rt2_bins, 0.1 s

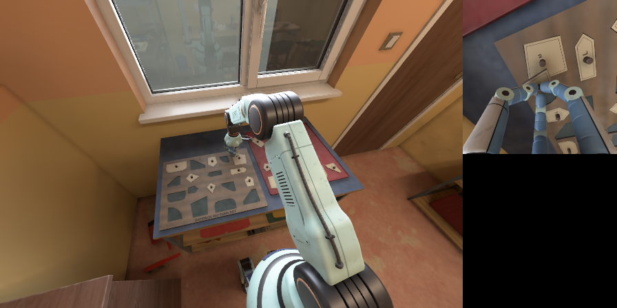R 594 59 62, 1 0 -100, -64 77 0, 7, tips 0 -11 146, 11 3 146, -9 7 145. Base. Head -13 52. Camera 46 193 754, 61 -14 -78, -22 -98 0

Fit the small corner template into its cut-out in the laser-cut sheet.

0 128 137 124 127 128 135 255 128 128 128 128 128 128 128 128 128 128 128 128 128 128
